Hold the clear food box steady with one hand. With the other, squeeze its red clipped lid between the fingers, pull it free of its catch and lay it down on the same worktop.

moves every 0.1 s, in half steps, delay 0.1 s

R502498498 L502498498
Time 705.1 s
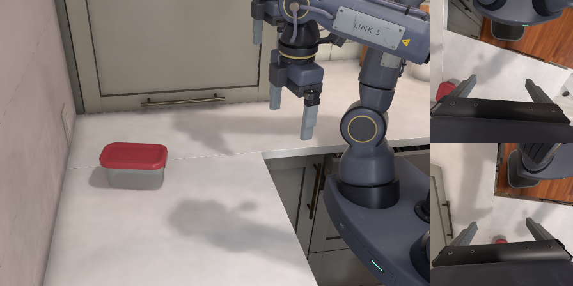C534 R538611506500600500535500406110e614570506 L540616430500600500535500406110e609572396

R488508495500502500500 L494510508500502504500
R467524490500506500500 L479528523499504512500
R443542483500510500500 L462546540497508520500
R425554477500514500500 L449560553496510526500
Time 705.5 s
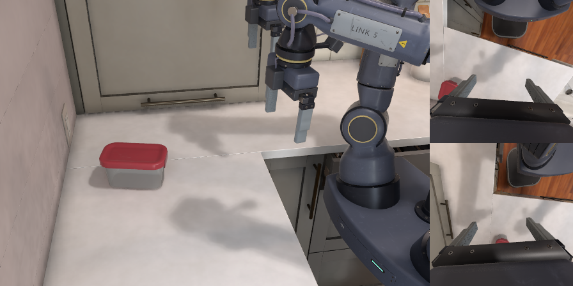C534 R533614504500600500533500405110e611570507 L537620433495600499534501406110e609572397

R413560475500514500500 L442568561496510530500
R409562472500514502500 L440570561496512532500
R411560473500516502500 L440570561496512532500
R413560473500516502500 L442568559496512532500
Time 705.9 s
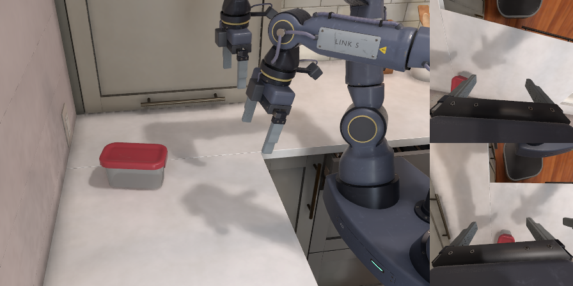C534 R515627499501600500523500403110e594572515 L524634445475597497525504403110e606574403

R413560473500514502500 L442566559496510532500
R411560473500514502500 L442566561498510532500
R413560473500516502500 L440566561498510532500
R413560473500516502500 L442566561496512532500
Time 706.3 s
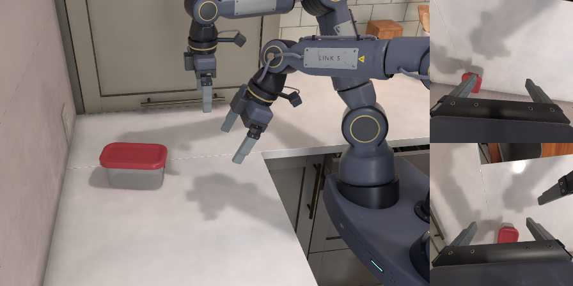C534 R496640494501600500512500401110e572579520 L512649458454589498517506402110e601578413

R413560473500514502500 L442566561496512532500
R413560475500514502500e407560488 L442566561496512532500
R413562475500514502500 L440564561496512532500
R413562475500514502500 L442562561496510532500
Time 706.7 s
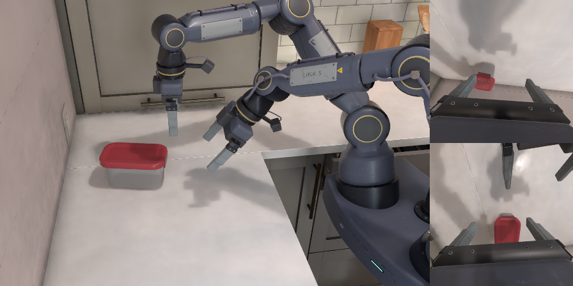C534 R478653489500600500501500400110e553590519 L499663471436577499507505400110e597585427

R423554477500514502500 L451556555498510530500
R443542483500510500500 L463542542499508524500
R467524488500506502500 L476524525499506516500
L491508509
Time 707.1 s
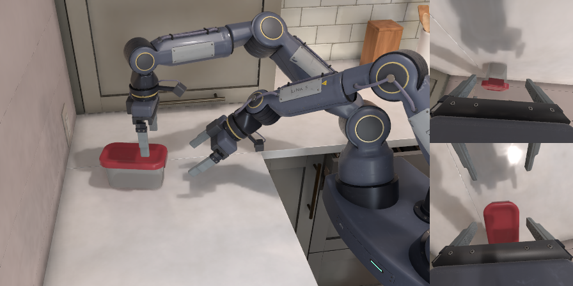C534 R463664484501600500493500400110e537602512 L489674481423564502500504400110e595598444

R500498498
hold
R502498500500500500500
hold
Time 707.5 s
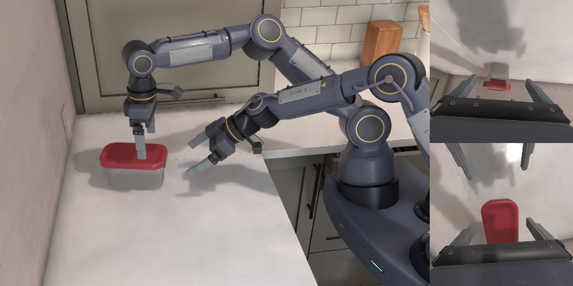C534 R462664484500600500492500400110e536603511 L489674482422563503499504400110e595600446

hold
L502496498
hold
hold
L500500498
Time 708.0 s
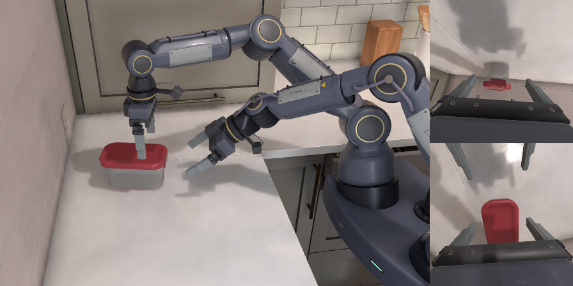C534 R462664484500600500492500400110e536603511 L489674482422563503499504400110e595600446

R502504500 L478510501500502508500
R502510500 L454524505499504516500
R502518502 L429536508497508522500
R502522502 L417536509496508526500
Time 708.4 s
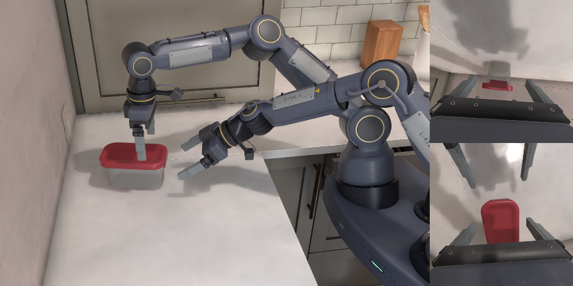C534 R462666484500600500492500400110e536604511 L482678483418557504497503400110e593605449

R502524500 L417534507497506520500
R502524498 L427528508499504512500
R504522498 L448516503
R504522498 L470508500500502502460
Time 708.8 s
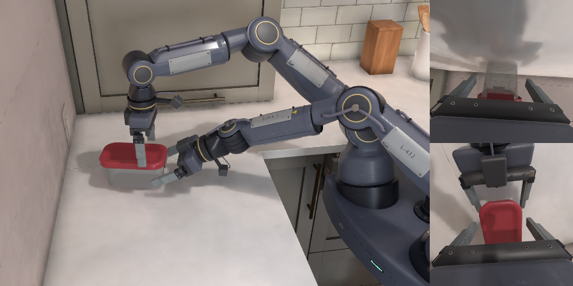C534 R462671485500600500492500400110e535605512 L465685484412548506493500400110e584622454

R504518500 L486502501500502502460
R502512500 L494500500500500502460
R502510500 L498500498500500500460
R504508498500500500460 L502498498500500500460
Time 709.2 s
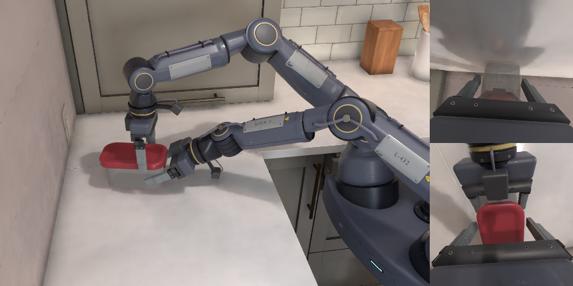C534 R462675485500600500492500400110e535606513 L462686485412547507492500400083e580627452

R504506498500500500460 L502498498502500500460
R502504498500500500460 L504498498502500500490
L504498498500500500490
R502500498502500500460 L504498498500500500490
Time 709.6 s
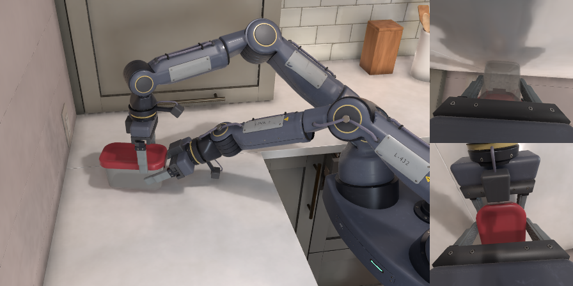C534 R462677485500600500492500400097e534606513 L462686485412547507492500400078e579627451

R502500500502500500490
R502500500502500500490
R502500500500500500490
hold
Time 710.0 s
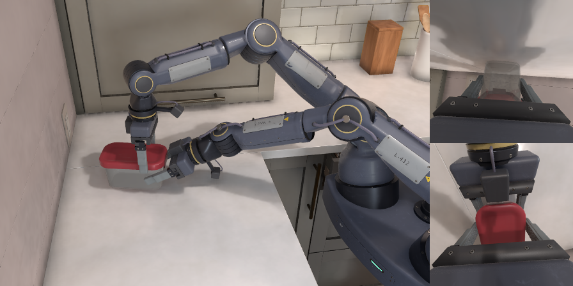C534 R462677485500600500492500400097e534606513 L462686485412547507492500400077e579627451

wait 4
R502498500 L502502498
R502494500 L502506498
R502488500 L502510498
R502480500 L504514498
R504468498
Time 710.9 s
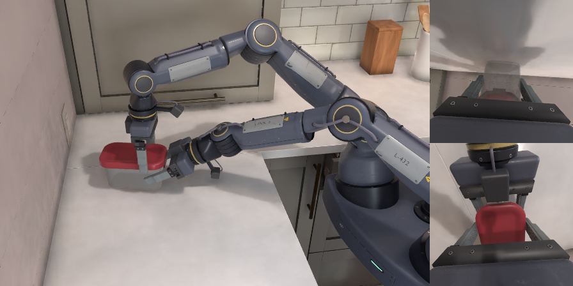C534 R462677485500600499492499400097e534606513 L461686485412547507492500400077e579627451

R502468498
R498464500 L504510496
R498466500 L504506496
R498478498 L504504496
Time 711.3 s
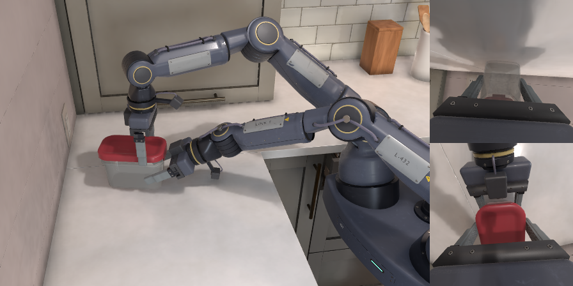C534 R461670485500600500492500400097e535605512 L462686485412546507492500400077e580627452

R502490498
hold
hold
hold
hold
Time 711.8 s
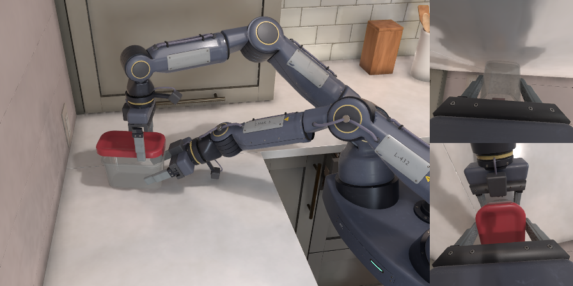C534 R461668485500600500492500400097e535605511 L462686485412547507492500400077e580627452

R504496498
hold
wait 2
R497494476 L504502496
R491488449502502502500e480516473 L504500496
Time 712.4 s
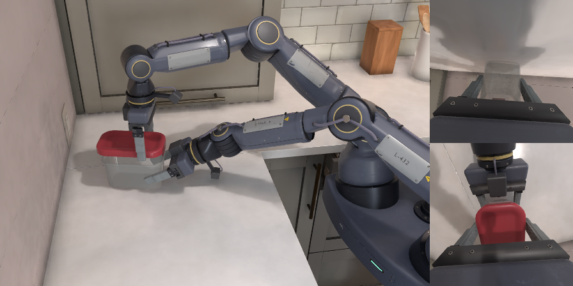C534 R461667485500600500492500400097e535604511 L462686485412547507492500400077e580627452

R489486421502504500500e473520452
R490488405500506500500e472522436
R494494393500508500500e474522426
R499500392500508502500e478524429
